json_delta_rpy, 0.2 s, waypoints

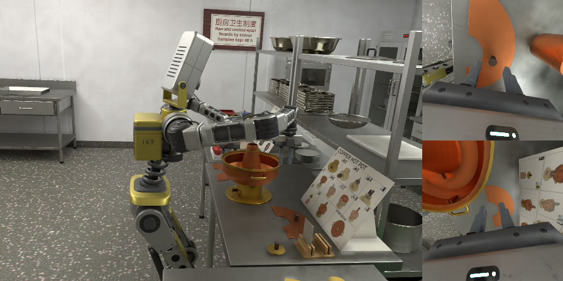R 501 -117 218, 0 0 -100, 100 -8 0, 28. L 375 341 69, 0 0 -100, 100 -8 0, 48. Base. Camera -99 -1443 690, 20 94 -27, 98 -19 5

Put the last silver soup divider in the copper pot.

{"right": {"position": {"x": -6.8, "y": -62.9, "z": -10.0}, "rotation": {"roll": -0.1, "pitch": 0.1, "yaw": 0.1}}, "left": {"position": {"x": 0.1, "y": 0.1, "z": 0.5}}}
